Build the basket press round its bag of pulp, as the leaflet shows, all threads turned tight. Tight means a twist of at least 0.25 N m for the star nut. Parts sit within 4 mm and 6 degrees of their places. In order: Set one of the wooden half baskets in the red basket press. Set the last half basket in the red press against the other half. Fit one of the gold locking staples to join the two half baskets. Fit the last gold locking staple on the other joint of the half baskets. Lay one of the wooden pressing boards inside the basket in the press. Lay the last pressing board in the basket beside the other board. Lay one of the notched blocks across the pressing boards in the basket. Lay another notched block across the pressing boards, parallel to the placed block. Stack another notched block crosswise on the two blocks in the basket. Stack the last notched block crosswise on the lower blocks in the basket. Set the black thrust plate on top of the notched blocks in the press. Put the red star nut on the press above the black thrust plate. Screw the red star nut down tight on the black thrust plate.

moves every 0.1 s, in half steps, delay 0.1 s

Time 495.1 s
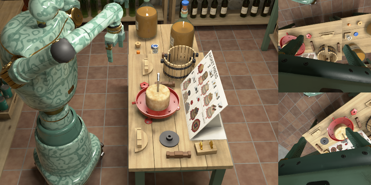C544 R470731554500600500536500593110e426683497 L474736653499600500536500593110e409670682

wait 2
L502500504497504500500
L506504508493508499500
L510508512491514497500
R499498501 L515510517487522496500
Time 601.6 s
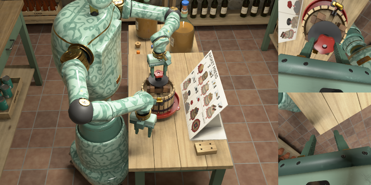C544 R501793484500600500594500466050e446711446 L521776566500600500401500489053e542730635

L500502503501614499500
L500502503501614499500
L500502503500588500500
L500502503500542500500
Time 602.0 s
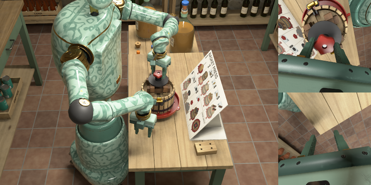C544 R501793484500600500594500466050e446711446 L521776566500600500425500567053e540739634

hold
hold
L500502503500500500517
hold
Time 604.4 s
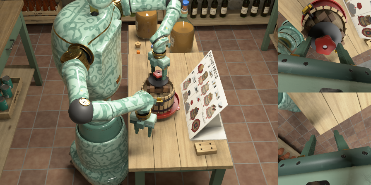C544 R501793484500600500594500466050e446711446 L521776566501600500572500431070e543709634

L500498500499388501500
L499500501499388501500
L500498500500388500500
L500498500500388500500
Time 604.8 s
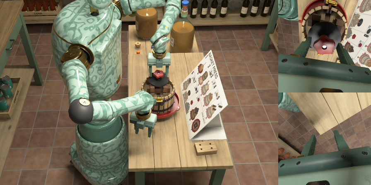C544 R501793484500600500594500466050e446711446 L521776566500600500600500510070e541701633

L497498500500390500500
L499498501499390501500
L500498500497390500500
L500500500499390499500
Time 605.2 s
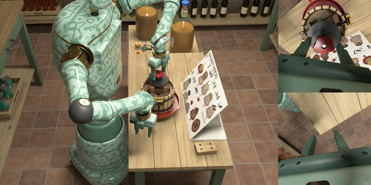C544 R501793484500600500594500466050e446711446 L521776566500600500559500581070e538692630

L497500500500388500500
L497498500499388501500
L500498500499388501500
L500498500499388501500
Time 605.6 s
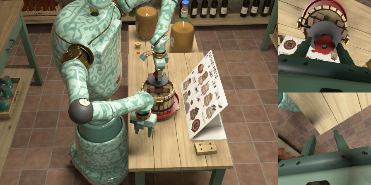C544 R501793484500600500594500466050e446711446 L521776566500600500479500598070e534683626

L499498501500394500500
L499498501500422500500
L500498500499454499460
L500500500499480499460
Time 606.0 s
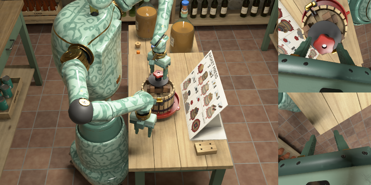C544 R501793484500600500594500466050e446711446 L521776566500600500422500562070e528674621

L499500501500494500460
L499500501500500500490
L499500501500510500490
L499500501501550501490
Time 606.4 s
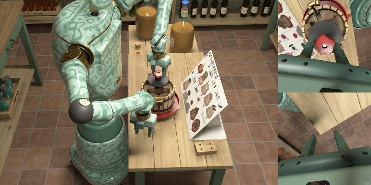C544 R501793484500600500594500466050e446711446 L521776566500600500419500559051e527673621

L499500501501592501500
L499500501501612501500
L499500501503616500500
L499500501503614500500
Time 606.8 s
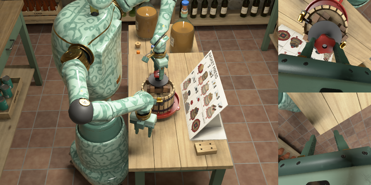C544 R501793484500600500594500466050e446711446 L521776566500600500474500597051e532680625

L497500503503614500500
L497502503503616500500
L497502503503616500500
L499502504503616500500
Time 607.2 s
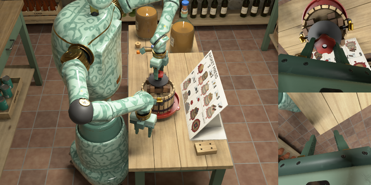C544 R501793484500600500594500466050e446711446 L521776566500600499557500582051e537689630

L499502504503616500500
L499502504501614499500
L499502504501616499500
L499502504501616499500
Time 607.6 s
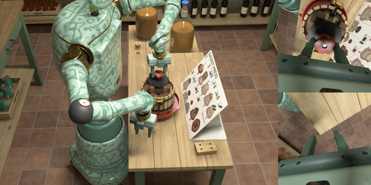C544 R501793484500600500594500466050e446711446 L521776566499600499600501508051e541699633

L499502504501616499500
L499502504501614499500e507544507
L500502506501616499500
L502502504501614499500
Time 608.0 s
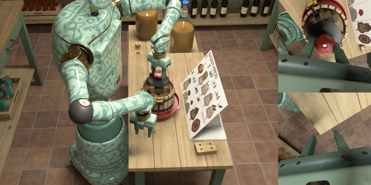C544 R501793484500600500594500466050e446711446 L521776566499600500570500429051e543708634

L502502504501616499500
L502502504500614497500
L500502503500616497500
L500502503500616497500e499546501
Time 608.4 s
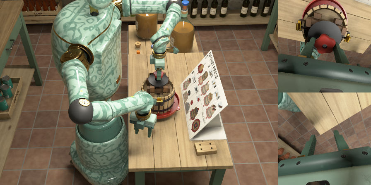C544 R501793484500600500594500466050e446711446 L521776566499600500490500400051e543716635

L500502503501616499500
L500502503501618499500
L500502503501614499500
L500502503501614499500e494544497
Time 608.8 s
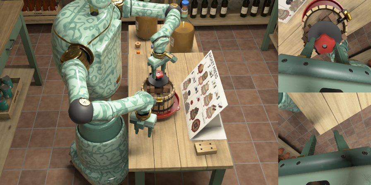C544 R501793484500600500594500466050e446711446 L521776566499600500417499444051e543725635

L500502503501616499500
L500502503501616499500
L499502501501616499500
L499502501501616499500e488546492
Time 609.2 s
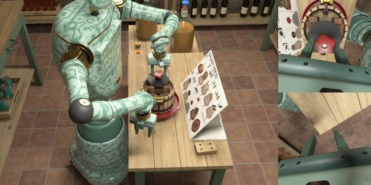C544 R501793484500600500594500466050e446711446 L521776566500600500404500527051e541734635

L499502501500610500500
L499502501500568500500
L499502501500528500500
hold
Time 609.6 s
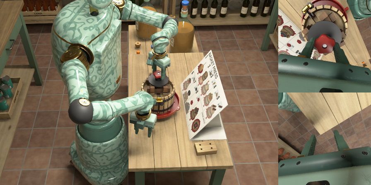C544 R501793484500600500594500466050e446711446 L521776566500600500435500576051e539742633

hold
L499502501500508500519
hold
hold
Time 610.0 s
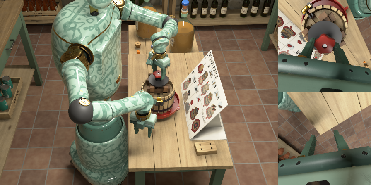C544 R501793484500600500594500466050e446711446 L521776566500600500437500577066e539742633

hold
L497496500
L496478499
L497458500500496500500
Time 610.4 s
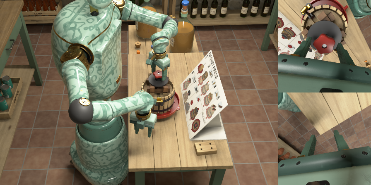C544 R501793484500600500594500466050e446711446 L521776566500600500438500579070e539742633

L505454513500484500500
L514464532500468500500
L526484557500440500500
L532504577500418500500
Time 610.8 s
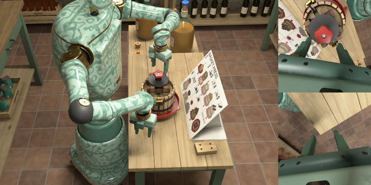C544 R501793484500600500594500466050e446711446 L523768570500600500425500566070e542733636

L534510587500408500500
L534506590500404500503e483484602
L535506588500404500500
L535508588500406500500
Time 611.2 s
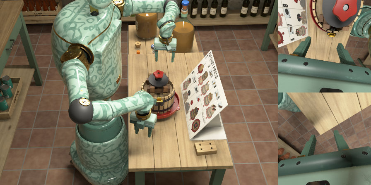C544 R501793484500600500594500466050e446711446 L531769589500600500400500502073e540728658

L534508587500406500500
L532506583500410500504
L526504566501430499500
L518504548503450500500
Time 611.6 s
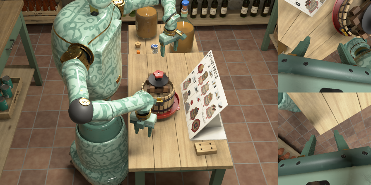C544 R501793484500600500594500466050e446711446 L538771608500600499422499438077e532725678

L508502524501474501500
L502500507500492500500
L500500500
hold
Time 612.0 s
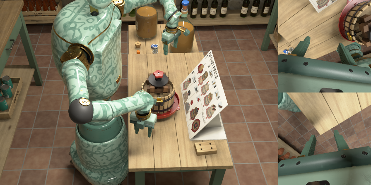C544 R501793484500600500594500466050e446711446 L540772612500600500434500425077e528723684

hold
hold
hold
hold
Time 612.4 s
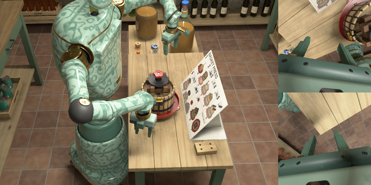C544 R501793484500600500594500466050e446711446 L540772612500600500433500425077e528723683

hold
hold
hold
hold
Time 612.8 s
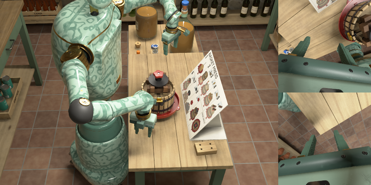C544 R501793484500600500594500466050e446711446 L540772612500600500433500425077e528723683

done
